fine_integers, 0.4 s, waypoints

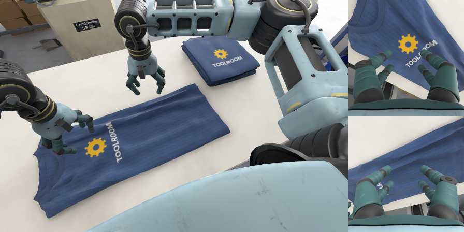R 473 -88 149, 0 -1 -100, -35 -94 0, 56, tips 19 -36 131, 19 36 131, -19 36 131, -19 -36 131. L 390 160 132, 1 0 -100, 64 -77 0, 56, tips 19 36 131, 19 -36 131, -19 -36 131, -19 36 131. Base. Camera 116 -27 542, 47 -21 -86, -40 -92 0
47326,-8781,14879,30871,-5545,21,5571,1884,-3613,13134,1857,3577,13089,-1857,3588,13108,-1857,-3588,13099,39022,16023,13180,29534,10682,89,5571,1867,3615,13094,1857,-3577,13085,-1857,-3581,13097,-1857,3569,13108,0,0,0

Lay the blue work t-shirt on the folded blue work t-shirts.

47570,-1149,9811,31403,-1077,80,5713,1884,-3752,13133,1857,3701,13088,-1857,3684,13108,-1857,-3738,13098,31068,4582,9299,31224,3062,20,5788,1867,3753,13093,1857,-3700,13085,-1857,-3704,13096,-1857,3707,13107,-1,4,0
